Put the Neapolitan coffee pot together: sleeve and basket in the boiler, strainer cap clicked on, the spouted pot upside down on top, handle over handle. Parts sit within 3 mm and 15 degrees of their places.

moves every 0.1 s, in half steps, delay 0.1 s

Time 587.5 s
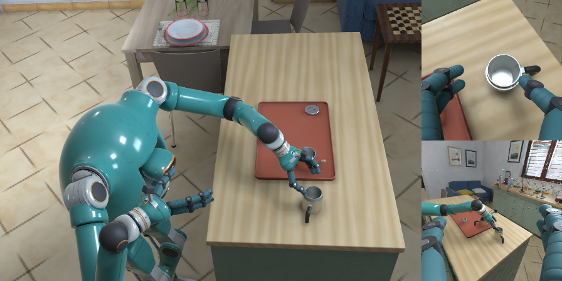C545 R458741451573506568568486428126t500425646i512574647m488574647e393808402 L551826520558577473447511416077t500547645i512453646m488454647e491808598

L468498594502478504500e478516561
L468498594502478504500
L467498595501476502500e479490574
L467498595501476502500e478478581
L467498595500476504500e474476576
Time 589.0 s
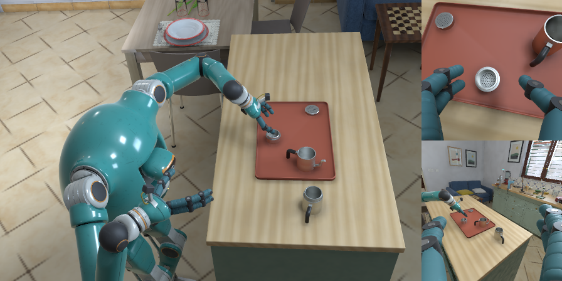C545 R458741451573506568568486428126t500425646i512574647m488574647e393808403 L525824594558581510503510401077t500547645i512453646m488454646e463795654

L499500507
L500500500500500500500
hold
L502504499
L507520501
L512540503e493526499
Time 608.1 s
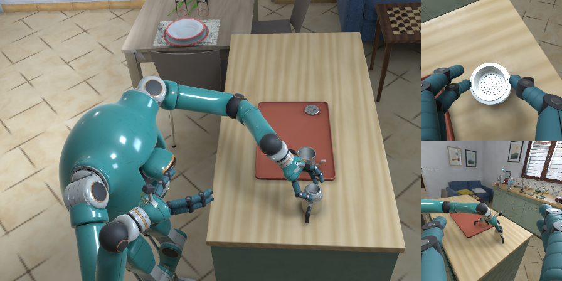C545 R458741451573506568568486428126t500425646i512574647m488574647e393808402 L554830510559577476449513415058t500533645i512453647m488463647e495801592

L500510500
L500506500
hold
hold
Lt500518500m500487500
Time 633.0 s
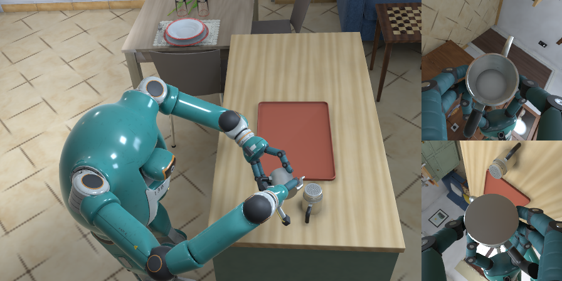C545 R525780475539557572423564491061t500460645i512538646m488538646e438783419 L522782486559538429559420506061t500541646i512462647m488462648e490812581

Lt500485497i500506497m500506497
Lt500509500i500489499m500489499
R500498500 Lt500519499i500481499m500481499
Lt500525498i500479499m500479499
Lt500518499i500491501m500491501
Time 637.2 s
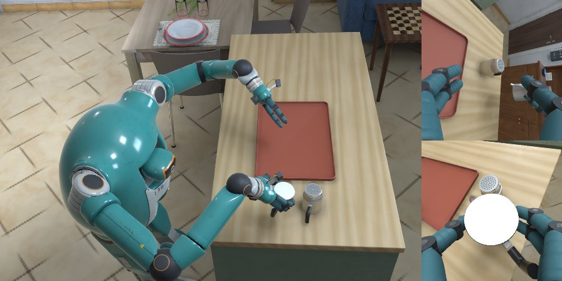C545 R526807492560569540541517410061t500460645i512538646m488538646e438789421 L534798564554555436497426433083t500551645i512451647m488450647e461802652

R500512509484486485500
R499508507489490490500
R499504503
R500502500499498498500
hold
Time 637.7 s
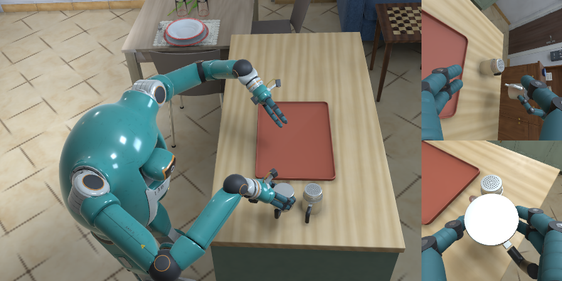C545 R526810494564567538551500414061t500460645i512538646m488538646e438791421 L534798564554555436497426433083t500551645i512451647m488450647e461802652

hold
hold
hold
R518498511
R540498524
R558498535500498500500
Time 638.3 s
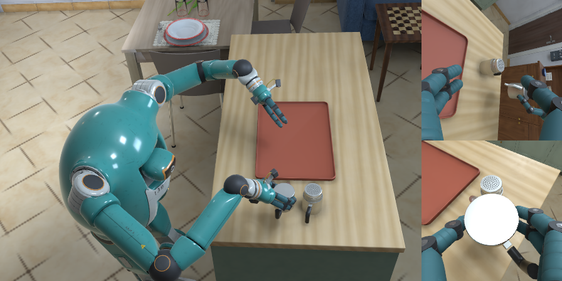C545 R528811495564567538551500414061t500460645i512538646m488538646e439791422 L534798564554555436497426433083t500551645i512451647m488450647e461802652

R569496539
R572496542500498500500
R569496541
R563498537
R551498529499498498500
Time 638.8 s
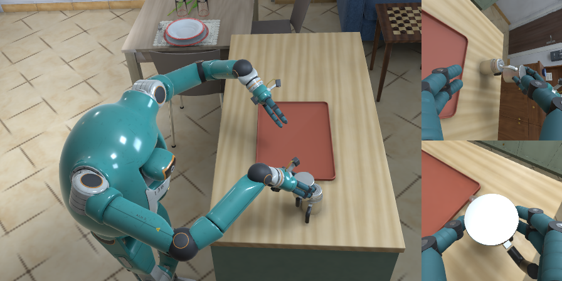C545 R546810505563567540553501415061t500460645i512538646m488538646e451788438 L534798564554555436497426433083t500551645i512451647m488450647e461802652

R533504518
R517510508
R505516502
R500518500
R498522501
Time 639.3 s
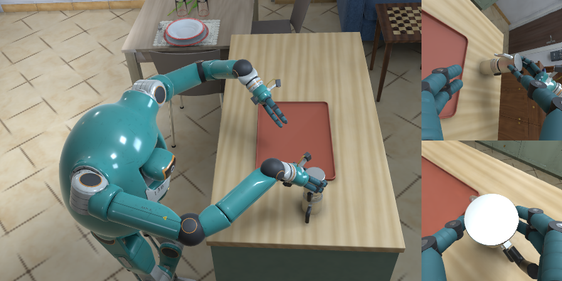C545 R554812510563567540554500416061t500460645i512538646m488538646e455787447 L534798564554555436497426433083t500551645i512451647m488450647e461802652

R500524500
R500526500
R500528500
R498528501
R498524501t500504500i500498501m500497500
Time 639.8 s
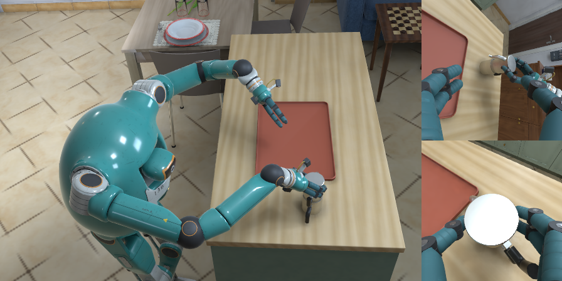C545 R554819510563567540554500416061t500460645i512538646m488538646e455790447 L534798564554555436497425433083t500551645i512451647m488450647e461802652

R500514500t500506500i500496501m500495500
Rt500510500i500494501m500493500
Rt500513500i500491501m500490500 L500502500
Rt500516499i500489499m500487499
Rt500498501i500504501m500503501
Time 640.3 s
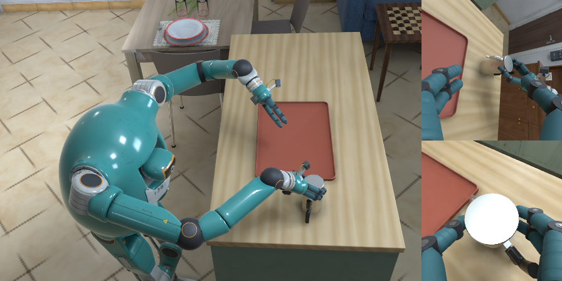C545 R554822510563566540554500416062t500460646i512539648m488539647e454792447 L533798564554555436497426433083t500551645i512451647m488450647e461802652

Rt500489500i500513500m500512500
Rt500480498i500521498m500521498
Rt500479497i500516498m500518498
Rt500494499i500503499m500504499
Rt500504500i500495500m500495500
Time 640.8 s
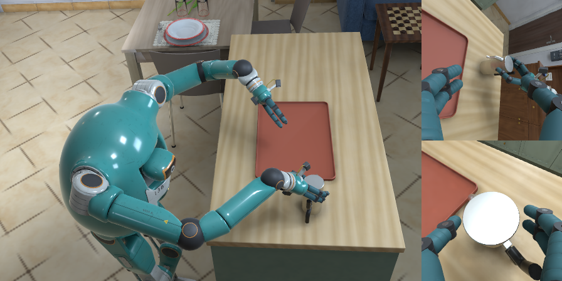C545 R554823510563567540554500416095t500444645i512555647m488556647e454792447 L534798564554555436497425433083t500551645i512451647m488450647e461802652

Rt500509501i500493500m500492500
hold
hold
hold
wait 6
R499484498
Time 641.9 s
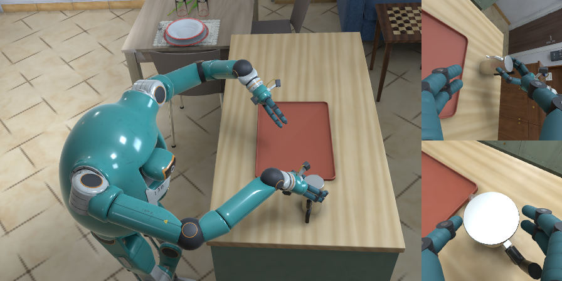C545 R554822510563567540554500416084t500449646i512550647m488550646e454792447 L534798564554555436497425433083t500551645i512451647m488450647e461802652

R496466495
R486448489
R472440482
R456440472
R444450464501500502500e472490445
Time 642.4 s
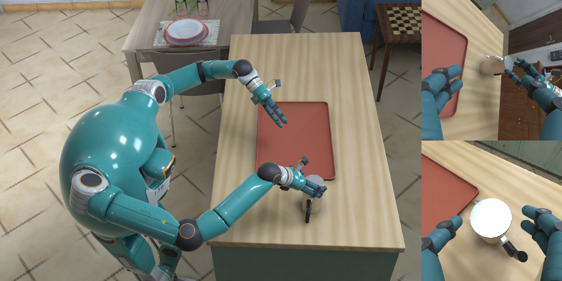C545 R551812508563566540553500415083t500449646i512550647m488550646e453788443 L534798564554555436497425433083t500551645i512451647m488450647e461802652

R441456463
R446460465
R456470472
R468478479
R484486490
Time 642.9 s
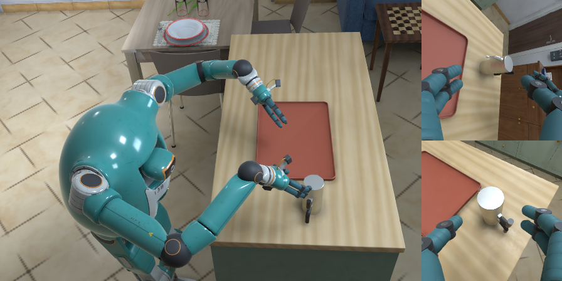C545 R536801498563567540553500415083t500449646i512550647m488550646e446784429 L534798564554555436497425433083t500551645i512451647m488450647e461802652

hold
hold
hold
hold
hold
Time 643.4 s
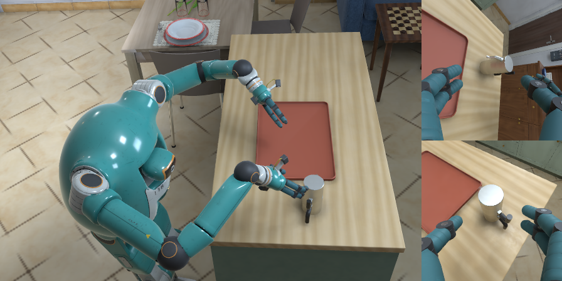C545 R534799497563567540554500416083t500449646i512550647m488550646e444784427 L534798564554555436497425433083t500551645i512451647m488450647e461802652

hold
hold
hold
hold
hold
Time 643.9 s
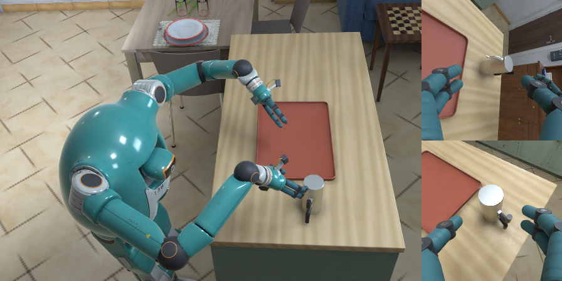C545 R534799497563567540554500416083t500449646i512550647m488550646e444784427 L534798564554555436497425433083t500551645i512451647m488450647e461802652

done
